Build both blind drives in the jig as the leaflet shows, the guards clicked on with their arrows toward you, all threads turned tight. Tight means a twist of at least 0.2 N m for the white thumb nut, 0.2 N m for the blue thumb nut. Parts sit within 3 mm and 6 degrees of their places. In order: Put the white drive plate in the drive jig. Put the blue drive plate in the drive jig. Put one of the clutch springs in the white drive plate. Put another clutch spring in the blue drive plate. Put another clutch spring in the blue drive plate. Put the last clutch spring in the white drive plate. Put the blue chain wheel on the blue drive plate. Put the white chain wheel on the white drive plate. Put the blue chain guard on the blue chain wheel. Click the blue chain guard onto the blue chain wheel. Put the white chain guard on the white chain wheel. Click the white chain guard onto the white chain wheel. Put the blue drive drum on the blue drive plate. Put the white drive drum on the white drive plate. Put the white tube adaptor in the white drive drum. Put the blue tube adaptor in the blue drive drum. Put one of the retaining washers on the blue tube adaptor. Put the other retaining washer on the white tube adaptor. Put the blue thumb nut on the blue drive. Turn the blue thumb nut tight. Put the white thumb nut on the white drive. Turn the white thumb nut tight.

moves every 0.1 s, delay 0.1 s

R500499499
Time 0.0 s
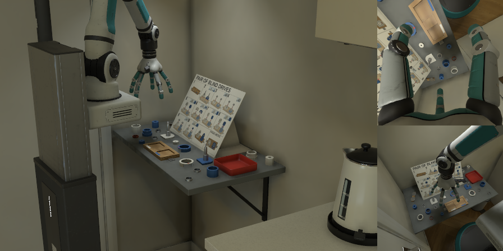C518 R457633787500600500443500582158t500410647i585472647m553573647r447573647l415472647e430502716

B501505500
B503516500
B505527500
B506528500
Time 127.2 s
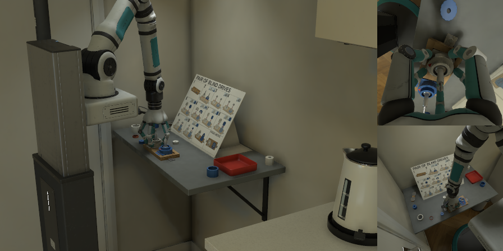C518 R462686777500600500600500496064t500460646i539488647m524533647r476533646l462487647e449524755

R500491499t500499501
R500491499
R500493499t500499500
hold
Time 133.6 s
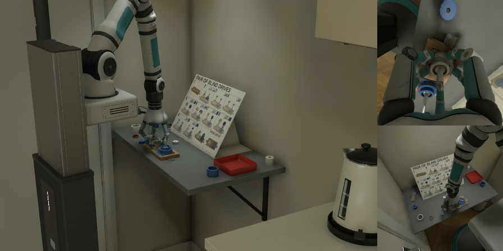C518 R462686777500600500600500496054t500465646i533490647m521528647r479528646l467489646e449525755

R499498499t500510497
R499496499
Ri488504496
Rr509490496
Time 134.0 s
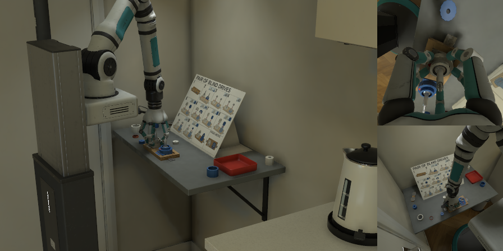C518 R462686777500600500600500496052t500466646i532490646m520528646r479528646l467489646e449524755

R500499498
hold
hold
hold
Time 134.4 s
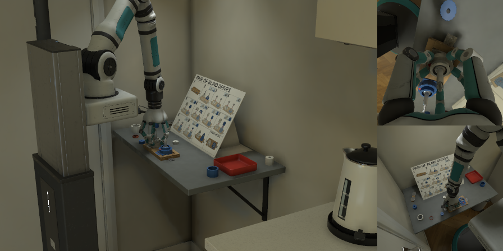C518 R462686777500600500600500495052t500466646i533490647m520528647r480528646l467489646e449524755

R500500499
R500502499
hold
hold
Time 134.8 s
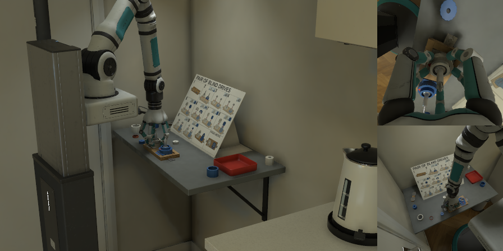C518 R462686777500600500600500495052t500466646i533490647m520528646r480528646l467489646e449525755

hold
Rt500507498i490502497m494492497r507492497l508504497
Rt500502499i497501499m498497499r502497499l503501499
Rt500499500i501500500m500501500r500501500l499500500
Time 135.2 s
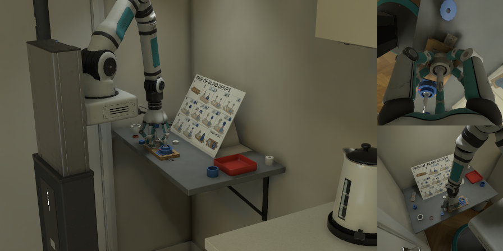C518 R462686777500600500600500495053t500466647i533490647m520528647r479528647l467490646e449525755

hold
Rt500499500i501500500m500501500r500501500l499500500
Rm501501500r499501500l499500500
Rt500497500i503499500m502502500r498502500l497499500
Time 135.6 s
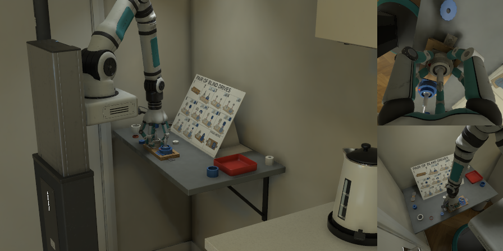C518 R462686777500600500600500496057t500464647i535489647m521530647r479530647l465489646e449525755

Rt500493500i506498500m504505500r496505500l494498500
Rt500493500i507497500m504506500r496506500l493497500
Rl495498500
hold
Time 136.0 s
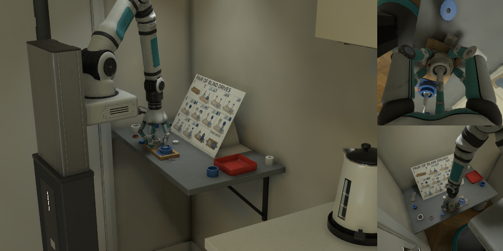C518 R462686777500600500600500496070t500457647i541487647m525535647r475535647l459487646e449525755

Rt500499500
hold
R500494499
R500486499
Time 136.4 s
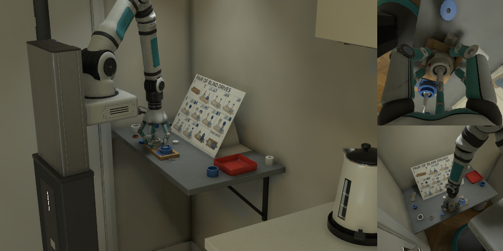C518 R462685777500600500600500496072t500456647i542486647m526536647r474536647l458486646e449524755

R499471499500499500500
R498460504500498500500
R492463521500492500500
R486476541500485500500
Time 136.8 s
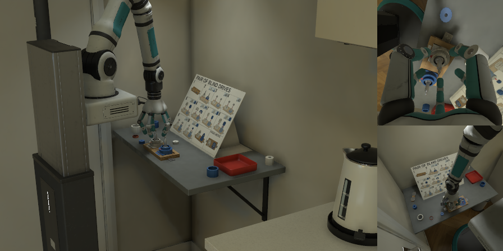C518 R460671783501600500600499504072t500456647i542486647m526536647r474536647l458486646e442515746

R481492553500480500500
R480503557500479500500
R482508557500479500500
R485509557500479501500
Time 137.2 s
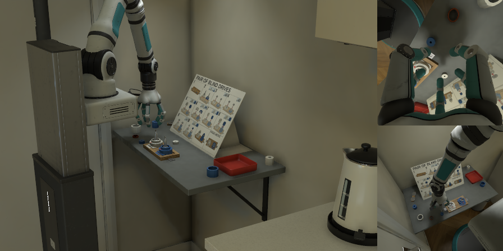C518 R453671805501600499595499531072t500456647i542486647m526536647r474536647l458486646e436521757

R490508558501480501500
R495507559501481500500
R503507559501482500500
R509507558501484500500
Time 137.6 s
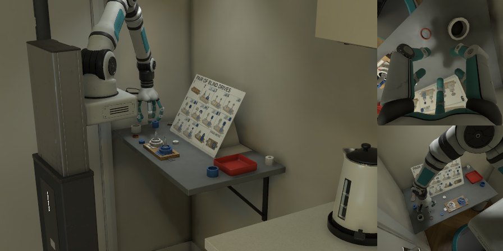C518 R451675831501600499582500557072t500456647i542486647m526536647r474536647l458486646e434533769

R513507553501486500500
R512508545501488500500
R509508530501492500500
R504507515501496500500
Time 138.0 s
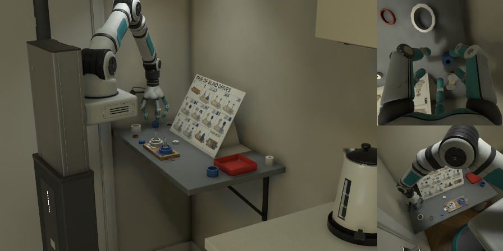C518 R456679850500600499571500570072t500456647i542486647m526536647r474536647l458486646e437547778

R502504505501498500500
R501501501
R500500500
hold
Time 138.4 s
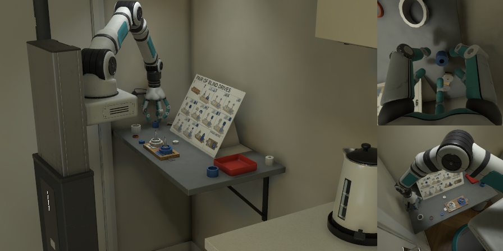C518 R456681852500600500570500572072t500456647i542486647m526536647r474536647l458486646e437549779

hold
hold
hold
hold
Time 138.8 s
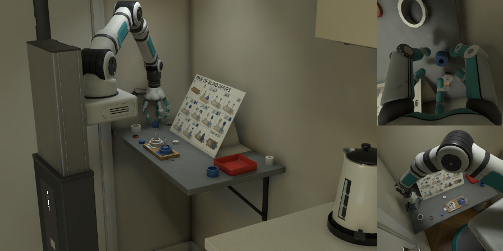C518 R456681852500600500570500571072t500456647i542486647m526536647r474536647l458486646e437549779

hold
R500502498t500504500i496501500m498496500r502496500l503501500
R500505498t500507500i493503500m496494500r504494500l506502500
R500507498t500510500i490503500m494491500r506491500l509503500
